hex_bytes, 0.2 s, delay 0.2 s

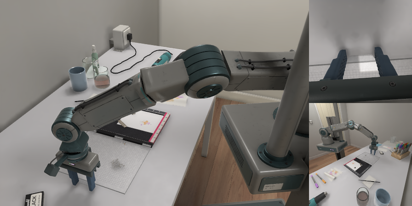R -214 653 531, 0 100 0, -93 0 37, 47. Camera 1428, 0 57 82, 100 0 0

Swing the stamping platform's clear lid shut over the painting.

7F48017457FE81680098B
